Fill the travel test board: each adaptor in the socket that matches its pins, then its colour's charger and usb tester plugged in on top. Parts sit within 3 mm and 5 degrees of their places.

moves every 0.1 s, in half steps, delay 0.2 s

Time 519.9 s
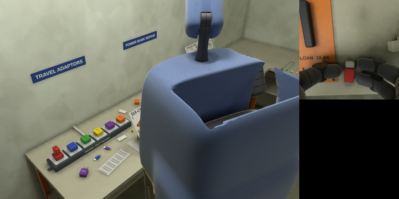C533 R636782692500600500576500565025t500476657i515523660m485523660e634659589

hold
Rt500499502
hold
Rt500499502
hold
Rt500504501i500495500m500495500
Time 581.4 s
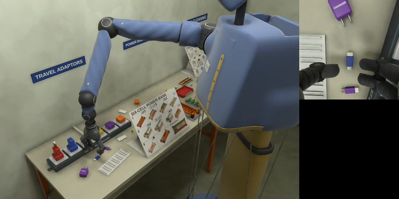C533 R414771530500600499419501559033t500471658i515527660m485527660e442611607

R505512496
R504502498
hold
hold
hold
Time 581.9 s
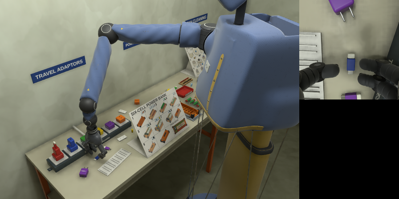C533 R415774529500600500419500558033t500471658i515527660m485527660e442615605

hold
hold
R498512496500498500500t500503500i500499500m500499500
R494528494t500508497i500495498m500495498
R496534495502496501500t500503500i500499500m500499500
R496528495t500507497i500495498m500495498
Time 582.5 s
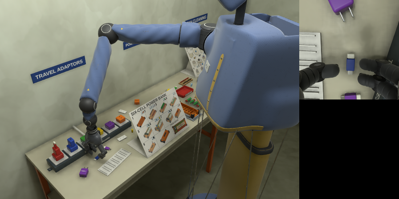C533 R414777529500600500418500558030t500474658i515526659m485526660e441617604

R500520496t500499502i500499501m500499501
R501514498t500502499i500497499m500497499
R502506501t500496502i500502501m500501501
R503502499t500498501i500501501m500501501
R503500499
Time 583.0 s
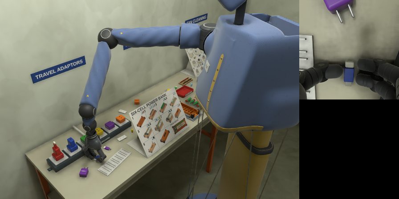C533 R413782528500600501418500557023t500478657i515523659m485522659e441621601

Ri500500501
Rt500499501
hold
Ri500500501
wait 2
Rt500505500i500496500m500495500
R503502499
Ri500495500
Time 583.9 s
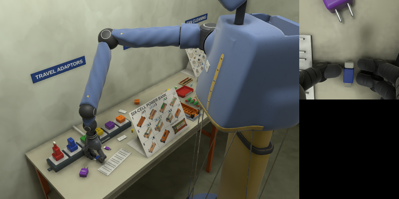C533 R413783528500600500418500557026t500475658i515523660m485523660e441621601

Rt500503500i500496500m500496500
Ri500496501m500496501
Rt500498500i500501500m500501500
Rt500503498i500497499m500497499
Rt500508495i500493496m500493496
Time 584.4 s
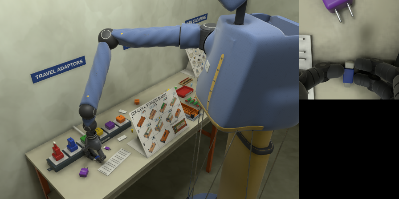C533 R413783528500600500418499557016t500480658i515518660m485518660e441621601

Rt500513493i500490495m500490495
Rt500511494
Rt500512494i500490496m500490496
hold
R505496499m500489496
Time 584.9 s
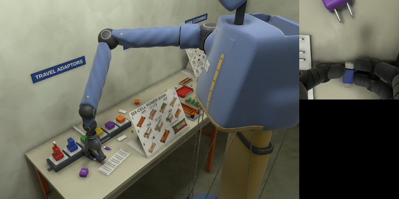C533 R413783529500600501418499557013t500482657i515517658m485517659e441621601

R505478499
R503456499500506500500
R498434499499536502500
R499424497497570501500
R500424500497590501500
R497426501496600502500
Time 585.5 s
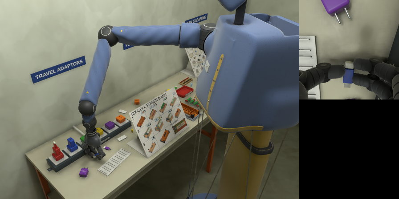C533 R413773529499600500428499570013t500482657i515517659m485516659e442616608

R497434501496602502500e510498546
R498438499496600500500e509498540
R497440498494598499500e510500538
R497440498494598499500
R498442499493598500500
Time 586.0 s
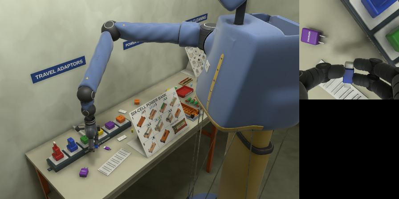C533 R412756529497600496510504599013t500482657i515517659m485516659e445615621

R499444502491598499500
R497444501489598498500
R496444500490598497500e510500531
R498444499490598497500e510500527
R498442499489598496500e511500532
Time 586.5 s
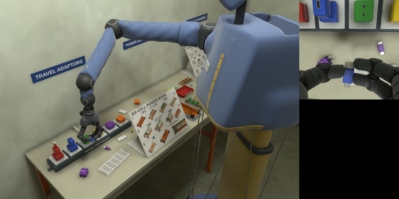C533 R410741529493599492584510554013t500482657i515517659m485516659e448615631

R498444499486598496500e513504533
R497446501484598495500e512504535
R498444499482598494500
R497444501481596493500
R496442500479594492500
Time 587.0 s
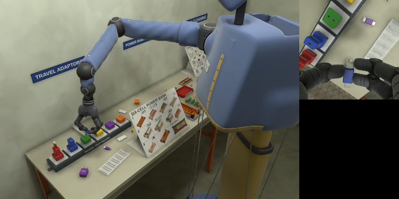C533 R409725530487598487591506458013t500482657i515517659m485516659e451615640

R495440501476596493500e517502538
R495440501475594492500e518498536
R495440501473592491500e519500539
R492438502469594489500
R488436505465596489500
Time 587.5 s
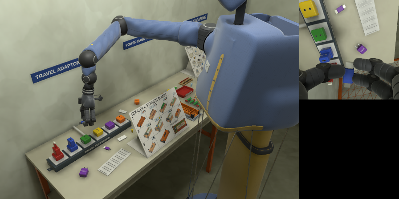C533 R407710530480596479528485405013t500482657i515517659m485516659e456615649

R480434507460596488500
R469442510457594486500
R453454512451592485500e537524559
R442474517445588487500e545536561
R438502519441582486500e552562565
